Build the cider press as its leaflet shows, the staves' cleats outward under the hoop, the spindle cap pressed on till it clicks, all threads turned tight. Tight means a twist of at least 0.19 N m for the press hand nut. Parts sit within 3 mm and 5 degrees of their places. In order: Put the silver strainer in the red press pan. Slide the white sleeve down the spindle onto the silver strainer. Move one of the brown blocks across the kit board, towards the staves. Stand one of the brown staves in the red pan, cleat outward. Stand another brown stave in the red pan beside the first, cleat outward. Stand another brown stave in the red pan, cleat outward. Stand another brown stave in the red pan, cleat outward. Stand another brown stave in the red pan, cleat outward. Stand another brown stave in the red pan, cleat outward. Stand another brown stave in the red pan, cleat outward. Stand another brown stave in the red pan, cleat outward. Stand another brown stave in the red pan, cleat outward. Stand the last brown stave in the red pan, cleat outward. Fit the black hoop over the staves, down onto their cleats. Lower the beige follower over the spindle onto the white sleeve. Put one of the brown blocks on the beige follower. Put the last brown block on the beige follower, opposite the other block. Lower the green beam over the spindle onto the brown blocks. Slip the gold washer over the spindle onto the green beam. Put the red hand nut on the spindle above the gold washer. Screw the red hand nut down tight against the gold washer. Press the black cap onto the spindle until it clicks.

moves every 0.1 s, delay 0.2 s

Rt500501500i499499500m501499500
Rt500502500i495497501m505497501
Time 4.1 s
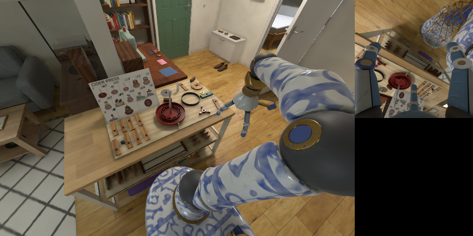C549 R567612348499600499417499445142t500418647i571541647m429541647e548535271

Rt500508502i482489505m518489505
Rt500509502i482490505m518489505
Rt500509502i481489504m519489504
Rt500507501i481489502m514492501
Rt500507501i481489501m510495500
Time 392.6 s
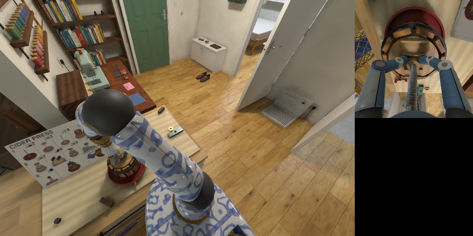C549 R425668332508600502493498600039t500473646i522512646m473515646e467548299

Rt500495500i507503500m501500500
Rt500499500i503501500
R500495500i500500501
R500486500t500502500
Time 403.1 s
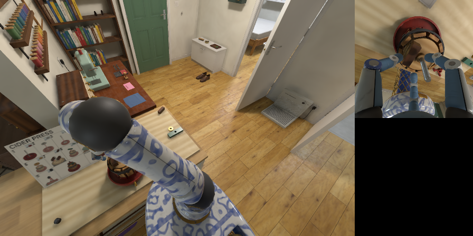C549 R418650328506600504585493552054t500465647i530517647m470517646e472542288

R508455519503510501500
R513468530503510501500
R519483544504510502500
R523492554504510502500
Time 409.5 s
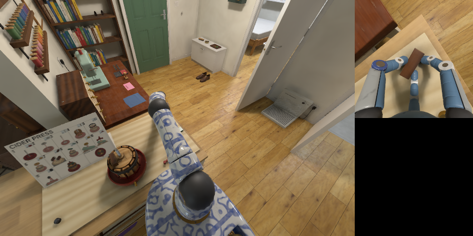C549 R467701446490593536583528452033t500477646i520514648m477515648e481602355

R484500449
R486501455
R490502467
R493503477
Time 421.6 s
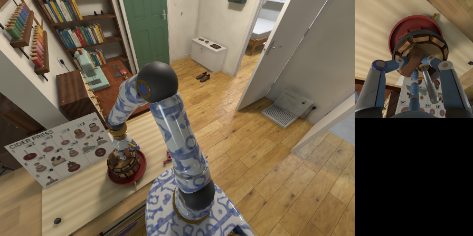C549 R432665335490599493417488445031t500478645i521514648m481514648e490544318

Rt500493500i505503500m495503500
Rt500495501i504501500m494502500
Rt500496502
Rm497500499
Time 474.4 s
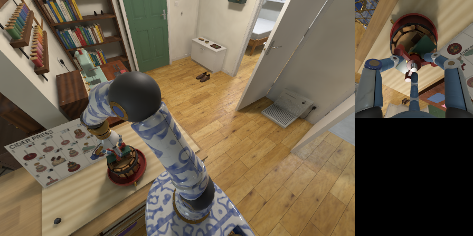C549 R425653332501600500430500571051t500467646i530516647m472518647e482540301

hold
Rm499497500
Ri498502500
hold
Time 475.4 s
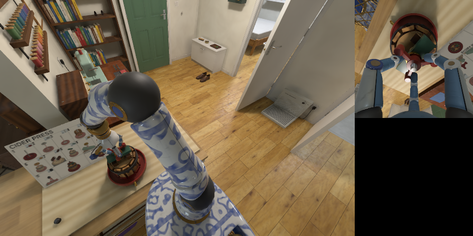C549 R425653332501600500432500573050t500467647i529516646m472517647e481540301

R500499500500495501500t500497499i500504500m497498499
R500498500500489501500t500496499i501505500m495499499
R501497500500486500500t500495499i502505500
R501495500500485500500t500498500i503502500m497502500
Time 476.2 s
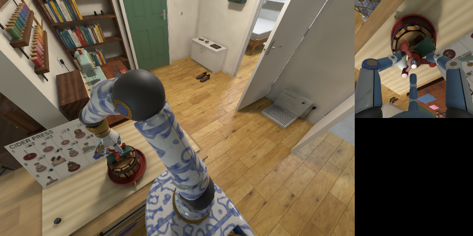C549 R425647331500600500416500555059t500463646i532520647m467518647e485538301

R475483474500498500500
R466488463500497500500
R460495456499497500500
R457503454499497500500
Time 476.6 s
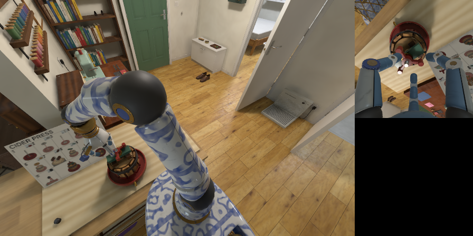C549 R416640321500600501415500552059t500463646i532519647m468518647e483538297

R458516456500497500500
R461528458500497501500
R464537460499497501500
R465541462499497501500
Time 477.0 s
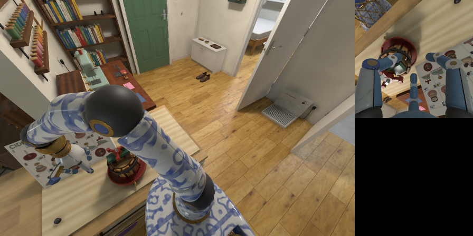C549 R398646303501600500413501548058t500463646i532519647m468518647e469545294

R465543463500497501500
R466543463500496501500
R466543464500496502500
R466544464500497502500
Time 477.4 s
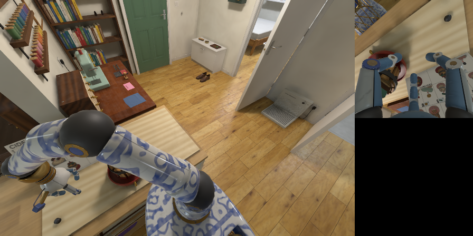C549 R385661289501600500411501545058t500463646i532519647m468518647e457555291

R466544464500497501500
R466543464500497501500
R467541466499497502500
R470539469499497502500
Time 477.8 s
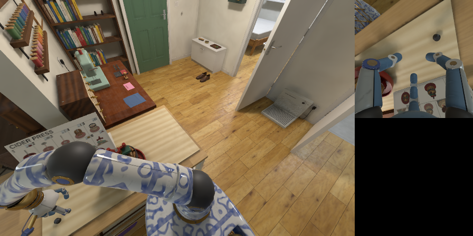C549 R369681271501600500408501540058t500463646i532519647m468518647e439580281

R476531476
R483521484500499501500
R491511492
hold
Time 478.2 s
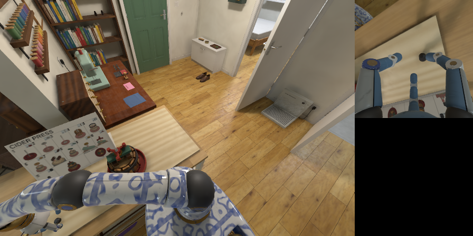C549 R360693261501600500407501537058t500463646i532519647m468518647e434597275

hold
hold
hold
hold
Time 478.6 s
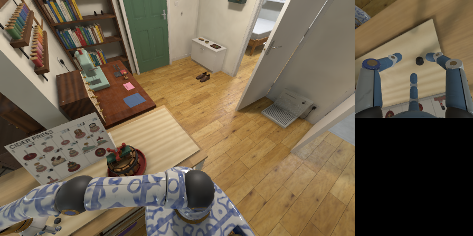C549 R358695260500600500407500537058t500463646i532519647m468518647e433603273

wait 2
R499499501500504501500
R497499503500510501500
R494499504500517502500
R493500506499521502500
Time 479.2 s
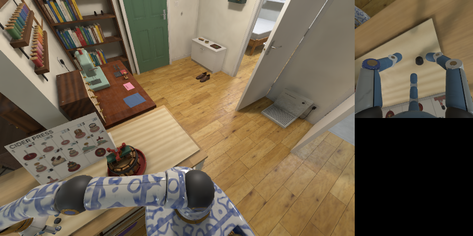C549 R358695260499600500409499541058t500463646i532519647m468518647e433603273

R492499507499523502500
R493499507499523502500
R494500505499519502500
R496500503499512502500
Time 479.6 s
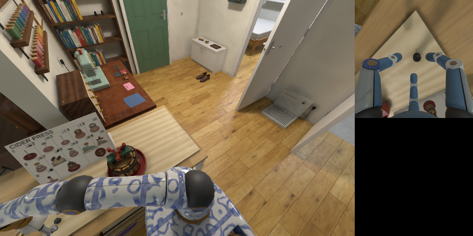C549 R355695262497600499423498563058t500463646i532519647m468518647e433605273

R498500502500506501500
hold
R500500500
hold
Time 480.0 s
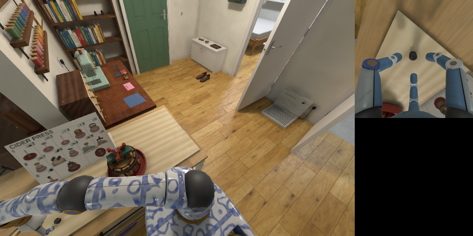C549 R353695264495600500437497578058t500463646i532519647m468518647e433605273

hold
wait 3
R500506500
R500514500499500500500
R500518500
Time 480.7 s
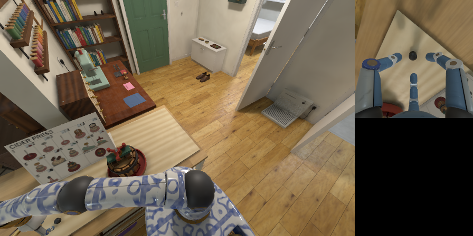C549 R353695264495600500437497578058t500463646i532519647m468518647e432606273

R500517500
R500515500
R500512500
R500507500
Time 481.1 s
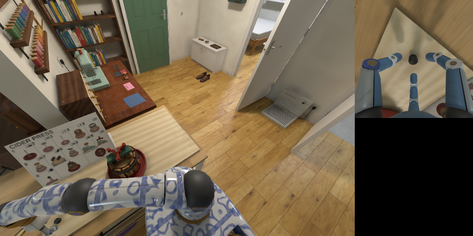C549 R353701264495600499437498578058t500463646i532519647m468518647e432611273

hold
hold
hold
Rt500504500i495497500m505498500
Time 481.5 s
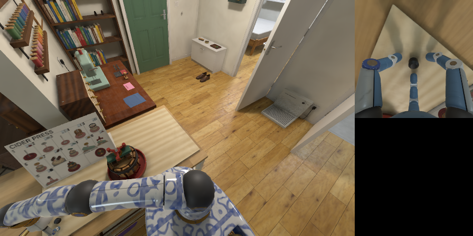C549 R353705264495600499437498578058t500463646i532519647m468518647e432615273

hold
Rt500504500m505497500
Rt500504500i495497500m505497500
Rt500504500m505497500
Rt500504500i495497500m505497500
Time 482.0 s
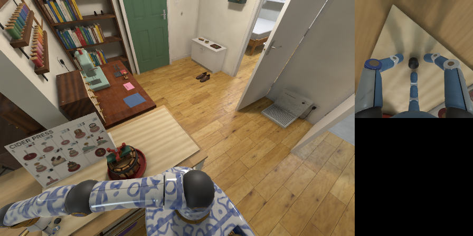C549 R353705264495600499437498578048t500467646i528516647m473516647e432615273

Rt500504500i495497500m505497500
Rt500504500i495497500m505497500
Rt500504500i495497500m505497500
Rt500504500i495497500m505497500
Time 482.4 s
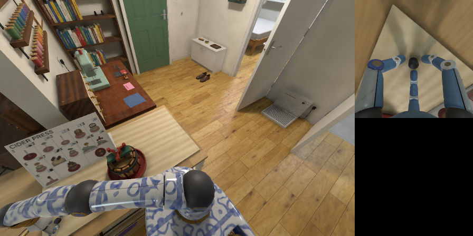C549 R353705264495600499437498578037t500472646i523513647m478513647e432615273

Rt500504500i495497500m505497500
Rt500504501i495497500m505497500
Rt500504501i495497500m505497500
Rt500505500i497499500m503498500
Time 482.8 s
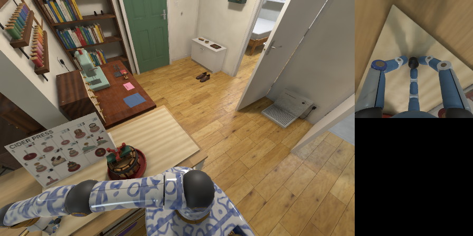C549 R353705264495600499437498578024t500477646i516509647m484509647e432615273

Rt500504498i495497497m505497497
Rt500508495i489494493m512493493
Rt500512493i483490489m517490489
Rt500513494
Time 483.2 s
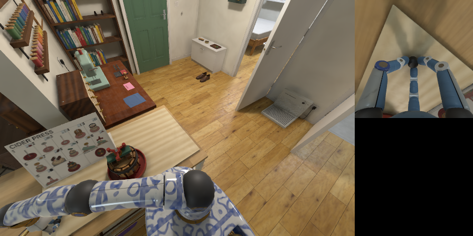C549 R353705264495600499437498578020t500479647i515509648m486508648e432614273

R500494500i484491491
R500484500
R503474503500501500500
R508468507500502500500
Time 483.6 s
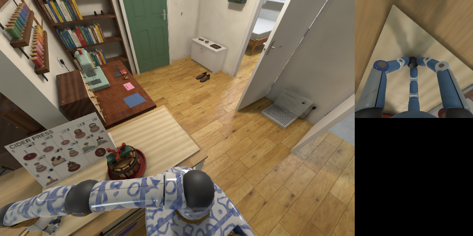C549 R353703264495600499437498578018t500480646i514508646m487507646e432612273

R516465514500503500500
R525463522500505500500
R532462528500507499500
R535461530500507499500
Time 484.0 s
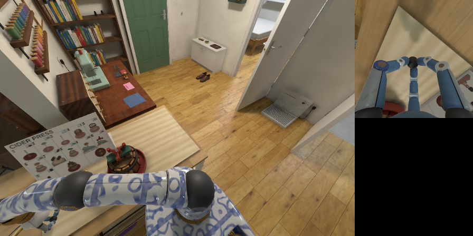C549 R356692267494600499439497579018t500480646i514508646m487507646e434596275

R536460532500507499500
R536460533500507499500
R536460532500507498500
R535460531500507498500
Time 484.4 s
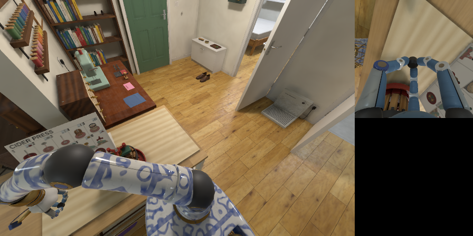C549 R372673281493600500449497586018t500480646i514508646m487507646e447566284

R535460532500507499500
R535460533500508499500
R536460533500508498500
R536460532500507498500
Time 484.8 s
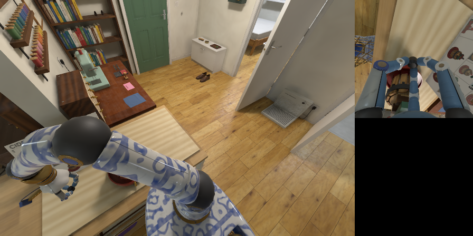C549 R387657294493600500458497591018t500480646i514508646m487507646e462550288

R537464533500507499500
R539469536500508499500
R542479539500508499500i485491491
R544490541500508499500
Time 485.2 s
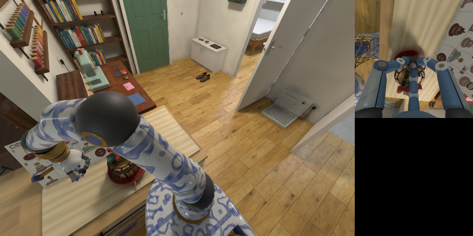C549 R402641308493600501468497595018t500480646i514508646m487507646e478539291

R544500540500508499500
R542506539500507498500
R535508532500505499500
R526507523500504499500
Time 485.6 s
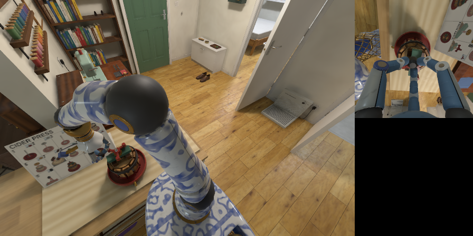C549 R421638324494600501479498598018t500480646i514508646m487507646e489535293

R516504514500503499500
hold
R501500501
hold
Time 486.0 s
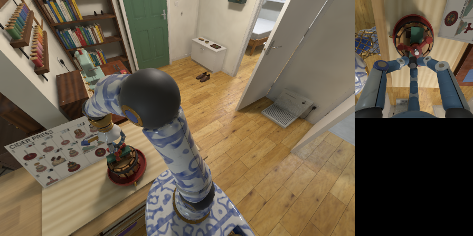C549 R430640333494600501484498599018t500480646i514508646m487507646e491534294

hold
hold
R500500500
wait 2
R492501499501500499500
R484503498501500498500
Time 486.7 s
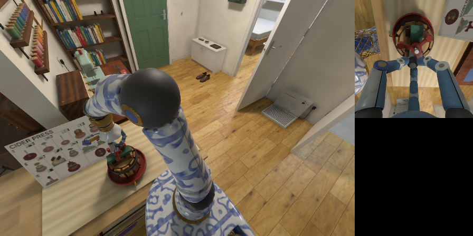C549 R430641333495600501484498599018t500480646i514508646m487507646e491534294

R485508498501500498500i486491492
R492511500
R498511500500500500500
R500509500
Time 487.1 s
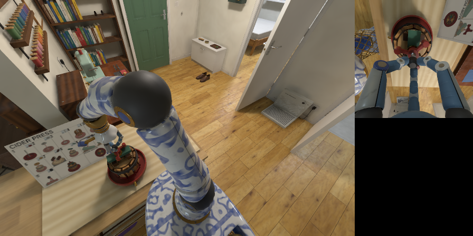C549 R426643332497600502484497599018t500480646i514508646m487507646e486537296

R500505500
hold
hold
R500502500
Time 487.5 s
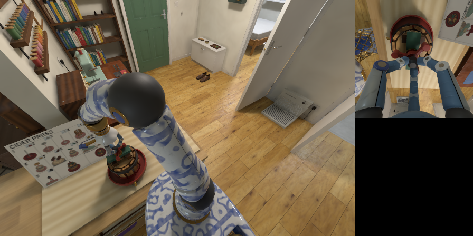C549 R425646332498600502484498599018t500480646i514507646m487507646e484537296

R500504500
R500504500
R500504500
R500506500
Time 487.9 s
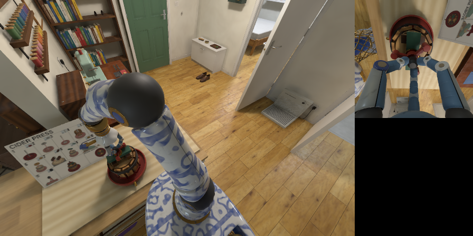C549 R425647332497600502484497599018t500480646i514507646m487507646e484538297

R500507500
hold
R499506500
hold
hold
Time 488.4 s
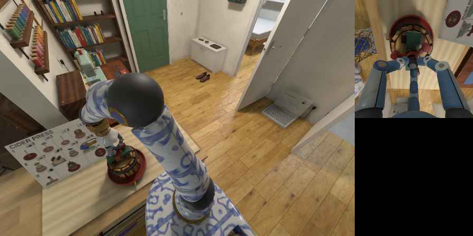C549 R425647332497600502484497599018t500480646i514508646m487508646e483538297

R500504500
R500502500
R499500500
R499498500
R500498500
hold
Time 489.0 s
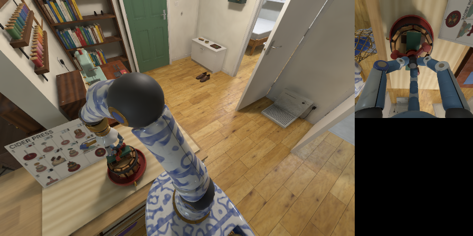C549 R425647332497600502484498599018t500480646i514508646m487508646e484538297

hold
Rt500507498i493495497m508495496
Rt500501500i499500500m501500500
Rt500499500i501500500m499500500
Rt500498499i501501499m499501499
Rt500498499i502501499m499501499
Rt500498500m498501500
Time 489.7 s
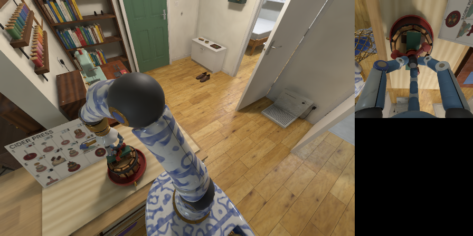C549 R425647332497600502484497599023t500477646i516509646m485509646e484538296

Rt500492500i509505500m490506500
Rt500487500i513508500m486508500
Rt500483500i517510501m483510500
Rt500482500i517510500m483510500
Rt500482500i517510500m483510500
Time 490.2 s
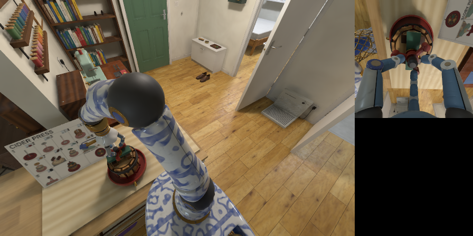C549 R425647332497600502484497599051t500464646i528516646m472516647e484537296

Ri512507500m488507500
Rt500495500
Ri503502500
R500494500
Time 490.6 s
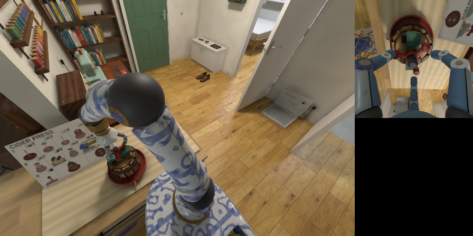C549 R425647332497600502484497599086t500447646i543525646m457525647e484537296

R500484500
R501474502
R504470506m499500500
R509471515
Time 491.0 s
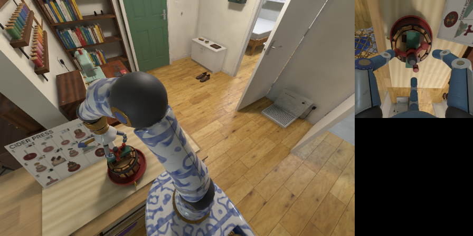C549 R425641333497600502484497599088t500447646i545526646m455526647e487536295

R516477527
R523481539
R527482547
R529482549
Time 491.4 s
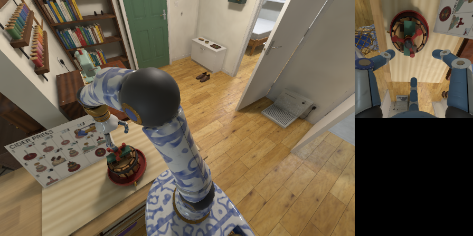C549 R431630343497600502484498599088t500447646i545526646m455526647e492534296

R528483548
R524487540
R517490530501500499500
R510493518
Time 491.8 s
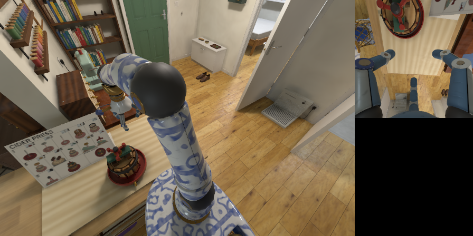C549 R443623362497600501484498599088t500447646i545526646m455526647e493535301

hold
R501500501
hold
hold
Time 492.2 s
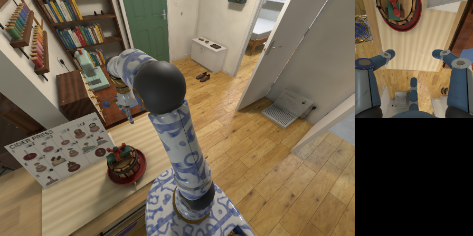C549 R445622367497600502484497599088t500447646i545526646m455526647e493536303

hold
hold
hold
hold
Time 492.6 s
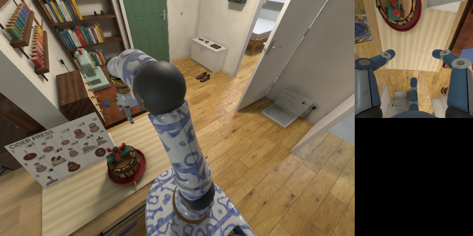C549 R445622367497600502484497599088t500447646i545526646m455526647e493536303

hold
hold
hold
hold
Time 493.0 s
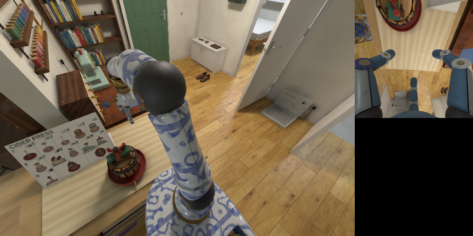C549 R445622367497600502484497599088t500447646i545526646m455526647e493536303

done
